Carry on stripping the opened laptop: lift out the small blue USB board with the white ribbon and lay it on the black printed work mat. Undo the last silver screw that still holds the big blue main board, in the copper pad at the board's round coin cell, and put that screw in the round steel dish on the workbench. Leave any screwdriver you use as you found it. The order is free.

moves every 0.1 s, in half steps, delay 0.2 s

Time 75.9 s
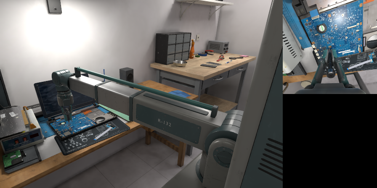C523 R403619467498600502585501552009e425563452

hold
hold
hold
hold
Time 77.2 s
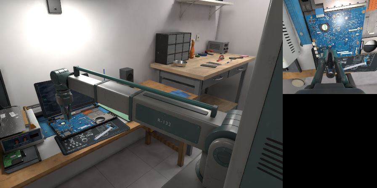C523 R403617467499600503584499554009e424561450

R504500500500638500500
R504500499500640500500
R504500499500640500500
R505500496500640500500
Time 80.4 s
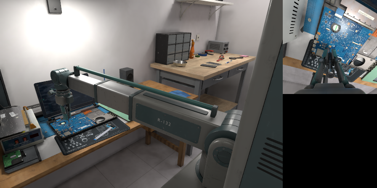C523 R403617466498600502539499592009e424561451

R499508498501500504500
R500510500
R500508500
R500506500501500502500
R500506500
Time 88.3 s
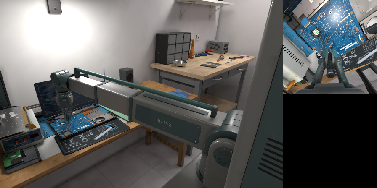C523 R404619466498600505598501520009e425563449

R501516504502440495500
R501516504502440495500
R502518506502442495500
R502518506503458497500
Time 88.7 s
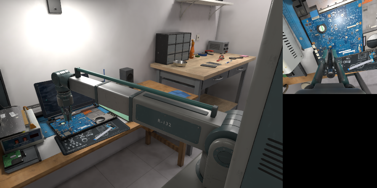C523 R403619466497600505586500551009e426563450

hold
R504518505503490497500
hold
hold
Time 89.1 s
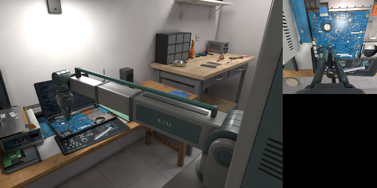C523 R403619466496600504573500568009e426563450

hold
hold
hold
hold
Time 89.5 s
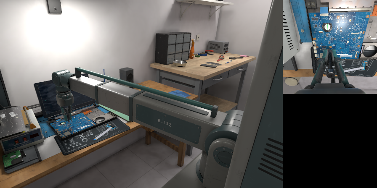C523 R403619466496600504572500569009e426563450

R501510502
R497504499
R497496499
R500490500501506497500
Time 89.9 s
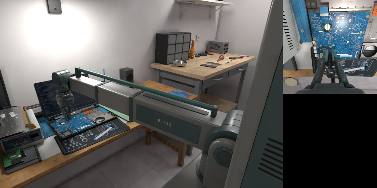C523 R403619466496600504572500569009e426563450

R501488502502544499500
R503490501500586500500
R503496501500620500500
R503500501500634500500
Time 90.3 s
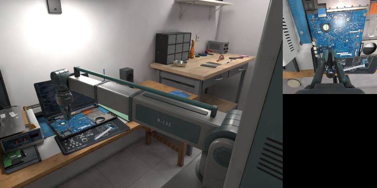C523 R403617466498600505580498560009e425562449

R504500500500638500500
R504500500500638500500
R506500500500640500500
R504500499500640500500
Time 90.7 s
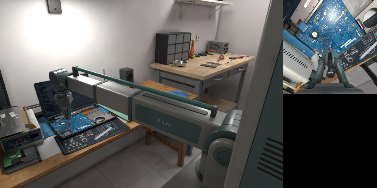C523 R404617466502600505600499492009e423562449

R503500497500640500500
R503500497500640500500
R503500497500640500500
R500500496500640500500
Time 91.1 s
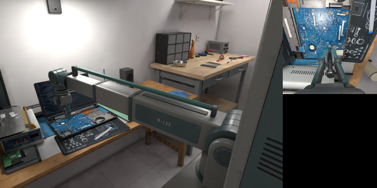C523 R404617466505600502565499424009e422561450

R500500494500640500500
R498502494498640501500
R499502496500640500500
R499500496500640500500
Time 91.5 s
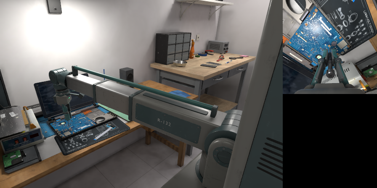C523 R404617465505600498492499400009e422561452

R497500497500640500500
R497500497500640500500
R495500498500640500500
R495500498498640501500
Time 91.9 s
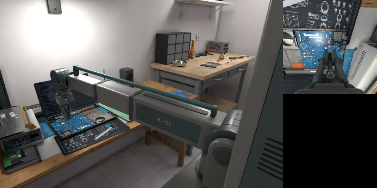C523 R404617465502600495424499435009e423562453

R496500500500640500500
R496500501500642500500
R496500501500642500500
R496500501500640500500
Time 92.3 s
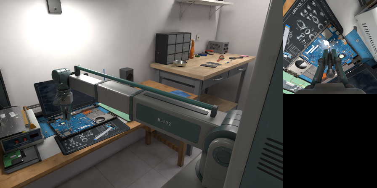C523 R403617465498600495400499507009e424562453

R497500503500640500500
R497500503500640500500
R498500505500640500500
R498500505500640500500
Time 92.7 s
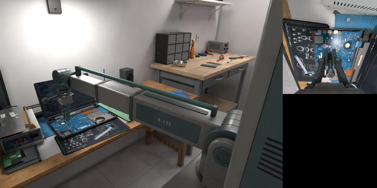C523 R403617465495600498435499576009e426562452

R500500504500640500500
R500500504502634499500
R501500502502596499500
R501500502502554499500
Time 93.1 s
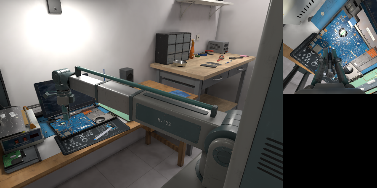C523 R402617466495600501507499600009e426562451

hold
hold
hold
hold
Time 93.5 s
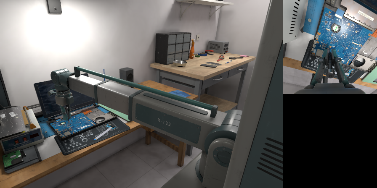C523 R403617466496600504539498592009e425562450

R500504500
R498508501
R498510501
R498508501
R500506500
hold
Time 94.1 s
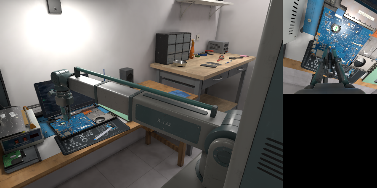C523 R402618466496600504539498592009e425562450

hold
R500508500
R500514500498494501500
R500516500498462501500
R499516498498424501500
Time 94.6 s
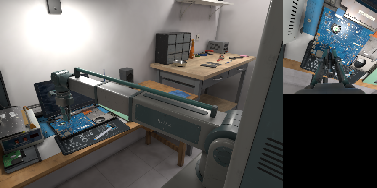C523 R402619466496600504539498592009e425563450

R499516498500394500500
R497516499500380500500
R498516501500376500500
R496516501500374500500
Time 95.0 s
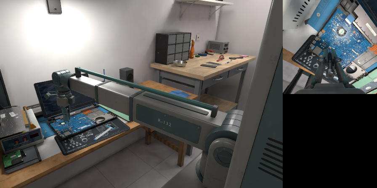C523 R402619466494600502500498600009e426563450

R494516502500374500500
R494516502500378500500
R492516501501394502500
R492516501501410504500
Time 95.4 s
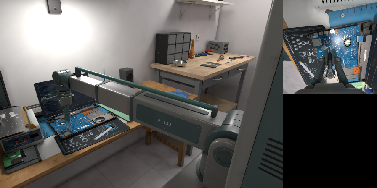C523 R402619465496600497436500577009e425563452

R494516500501424504500
R494516500501430504500
R494516500501434504500
R494516500500434504500
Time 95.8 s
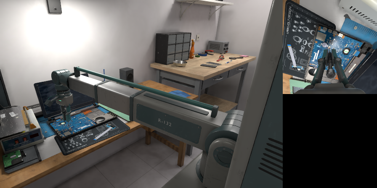C523 R403619465499600495407500537009e423563453

R494516500500434504500
R493516498500434504500
R493516498500434504500
R495516498500434504500
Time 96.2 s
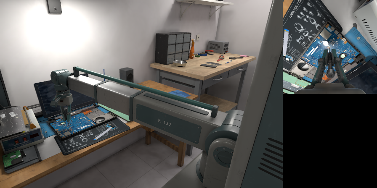C523 R403619465500600495400501502009e423563453

R495516498498434505500
R495516498498434505500
R495516498497434503500
R494516496497434503500
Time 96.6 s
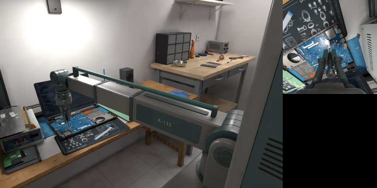C523 R403619464502600495406500467009e422563453

R496516495497434503500
R496516495497434503500
R496516495497434503500
R496516495497434503500
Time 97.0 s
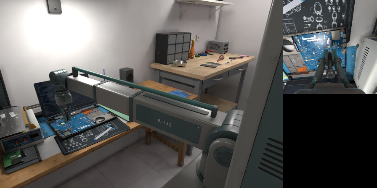C523 R404619464504600496423501436009e422563452

R499516496496434501500
R499516496494434502500
R499516496494434502500
R499516496494434502500
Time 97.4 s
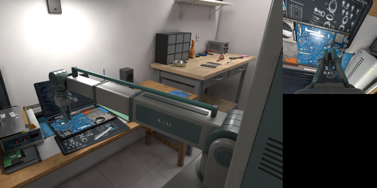C523 R404619465505600498451501413009e421563451

R500516496496434501500
R500516496496434500500
R500516496496434500500
R500516496496434500500
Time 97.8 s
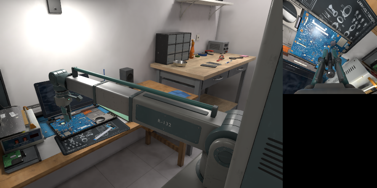C523 R404619465505600500484500401009e422563451

R500516496496434500500
R500516496495434498500
R501516497495434498500
R503516497495434498500
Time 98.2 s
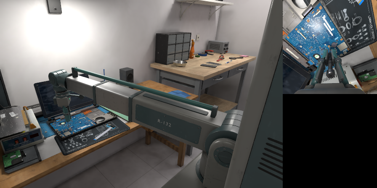C523 R404619465505600502520501402009e422563450

R503516497495434498500
R503516497497434497500
R504516499497434497500
R504516499497434497500
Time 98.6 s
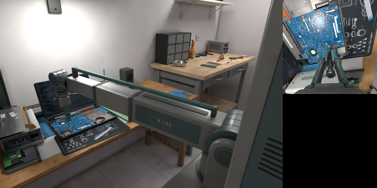C523 R404619465504600503553500415009e422563450

R504516499497434497500
R504516500497434497500
R503516501496434495500
R503516501496434495500
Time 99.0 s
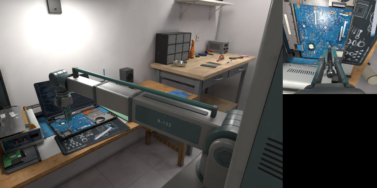C523 R404619466503600505580501439009e423563449

R503516501498434494500
R504516500499434496500
R504516500499434496500
R503516503499434496500
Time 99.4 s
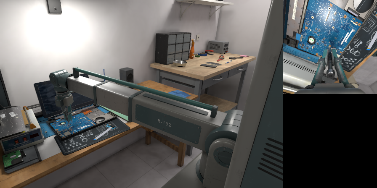C523 R404619466501600505596500471009e424563449

R503516503500434496500
R503516503500434496500
R503516503500436496500
R501516504500436496500
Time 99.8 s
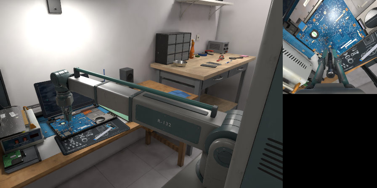C523 R404619466499600505600500507009e425563449

R501516504500436496500
R501516504502434495500
R502516506503434497500
R502516506503438497500
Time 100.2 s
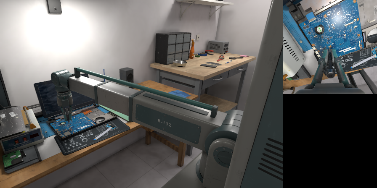C523 R404619466498600505591500541009e425563450

R502516506503454497500
hold
hold
hold
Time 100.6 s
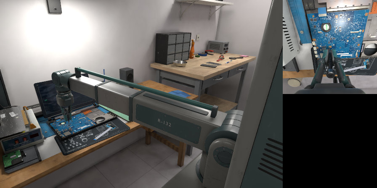C523 R403619466496600504574500567009e426563450

hold
hold
hold
hold
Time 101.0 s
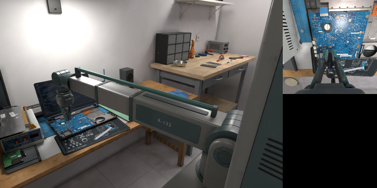C523 R403619466496600504573500569009e426563450

hold
R501510502
R499504498
R499496498
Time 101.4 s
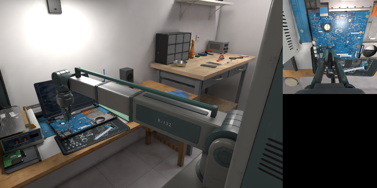C523 R403619466496600504573500569009e426563450

R500492500501506497500
R501490502500542500500
R503492501500586500500
R503496501500620500500
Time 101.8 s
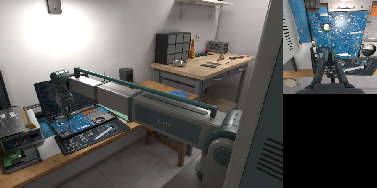C523 R403618466498600505574498568009e425563449

R503500501500634500500
R503500501500638500500
R504500500500638500500
R504500499500640500500
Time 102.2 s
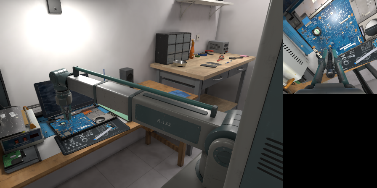C523 R404617467501600505599498511009e424562449

R504500499500640500500
R504500499500640500500
R503500497500640500500
R503500497500640500500
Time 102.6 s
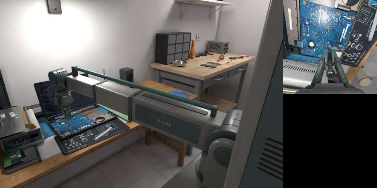C523 R404617466504600503578499438009e422562450

R500500496500640500500
R500500496500640500500
R498500494500640500500
R498500494500640500500
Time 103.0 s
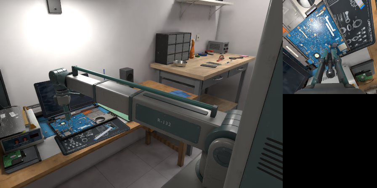C523 R405617466505600499512499401009e422562452

R498500494500640500500
R497500497500640500500
R497500497500640500500
R496500500500640500500
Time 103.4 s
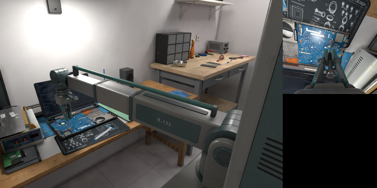C523 R404617465503600496438499421009e423562453

R496500500498640501500
R496500500501642502500
R496500500501642502500
R496500501500640500500
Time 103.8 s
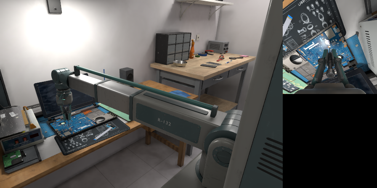C523 R404617465499600494401499488009e424562453

R496500501500640500500
R497500503500640500500
R497500503500640500500
R498500505500640500500
